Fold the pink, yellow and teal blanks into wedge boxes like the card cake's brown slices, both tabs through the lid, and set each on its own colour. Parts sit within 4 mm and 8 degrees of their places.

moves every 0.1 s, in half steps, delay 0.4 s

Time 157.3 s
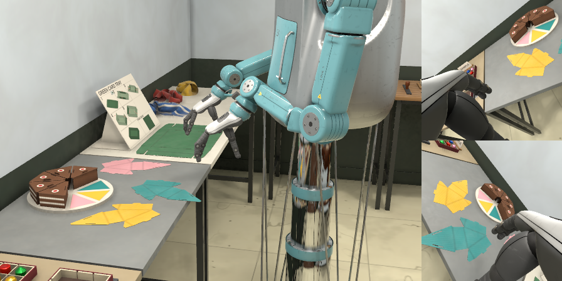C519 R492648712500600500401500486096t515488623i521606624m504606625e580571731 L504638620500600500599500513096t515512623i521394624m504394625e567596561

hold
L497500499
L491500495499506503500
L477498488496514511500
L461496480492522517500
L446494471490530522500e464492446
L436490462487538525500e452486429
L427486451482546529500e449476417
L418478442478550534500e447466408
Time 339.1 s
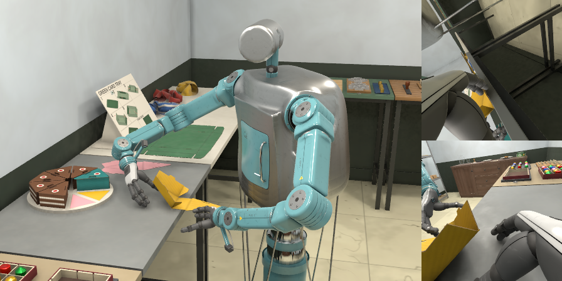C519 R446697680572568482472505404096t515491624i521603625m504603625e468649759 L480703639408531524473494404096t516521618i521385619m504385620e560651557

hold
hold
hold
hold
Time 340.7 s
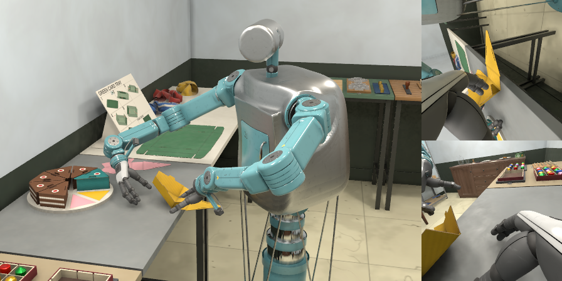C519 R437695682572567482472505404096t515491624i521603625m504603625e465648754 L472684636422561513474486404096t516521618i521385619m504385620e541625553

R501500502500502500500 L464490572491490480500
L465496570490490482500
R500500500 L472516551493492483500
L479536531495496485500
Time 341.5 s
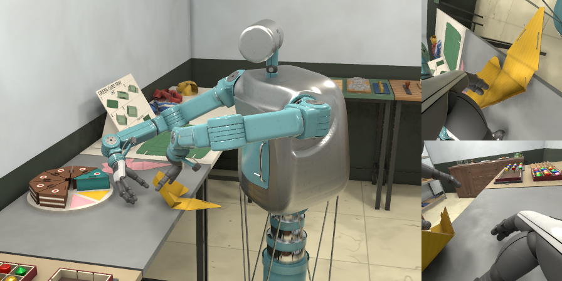C519 R435695682572567482471505404096t515491624i521603625m504603625e464647752 L458680660446584493480479404096t515521618i521385619m504385620e508608580

L499530498
L499526498
L500524500
L500522500
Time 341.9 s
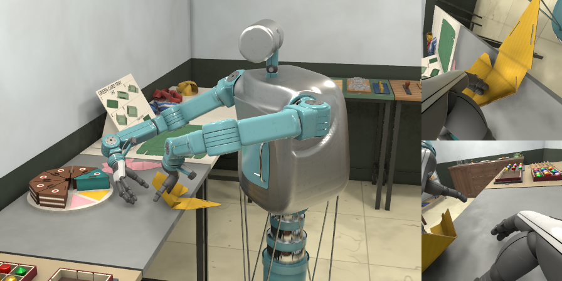C519 R435695682571568482471505404096t515491624i521603625m504603625e464647752 L456689661450586492480479404096t515521618i521385619m504385620e505613585

L500520500
L500516500
hold
hold
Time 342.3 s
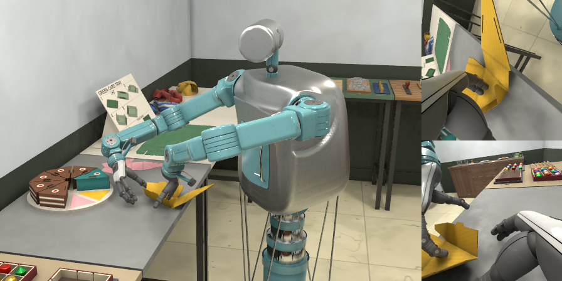C519 R435695682571567482471505404096t515491624i521603625m504603625e464647752 L456694661451587491480479404096t515521618i521385619m504385620e505617586

hold
Li503500501
hold
R504504500t500506500i500493500m500494500
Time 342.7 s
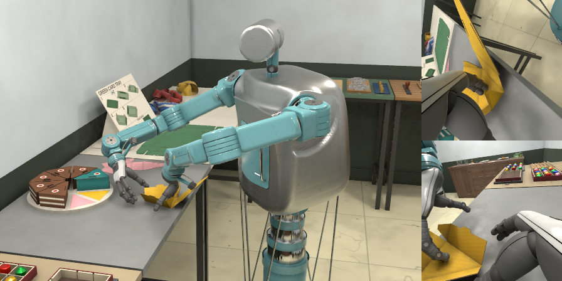C519 R435695682571568482471505404096t515491624i521603625m504603625e464647752 L456697661451587492480480404096t515521618i519385618m504385620e505619586

R510510498t500512500i500487500m500488500 Li503500500
R513510499t500512500i500487500m500488500 Li503500500
R511504500t500511500i500488500m500488500
R508502499t500512500i500487500m500488500 Li504500500
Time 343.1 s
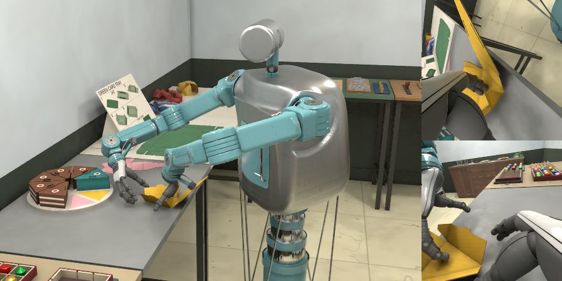C519 R436695682571568482471505404096t515491624i521602625m504602625e464647752 L456697661451587493480481404096t515521618i520385619m504385620e505619586

R506500498t500513500i500487500m500488500
R504500498t500511500i500488500m500488500
Rt500510500i500490500m500488500
R503500501t500509500i500495500m500495500
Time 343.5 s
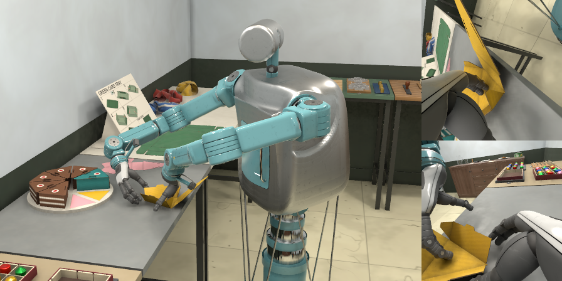C519 R438696681571568482471505404067t515505625i521586625m504588625e465648754 L456697661451587493480481404096t515521618i520385619m504385620e505619586

Rt500503500i500496500m500495500
Rt500504500m500497500 Li503500499
Rt500501500i500499500m500499500
R502500499t501506499i500496500m500498500
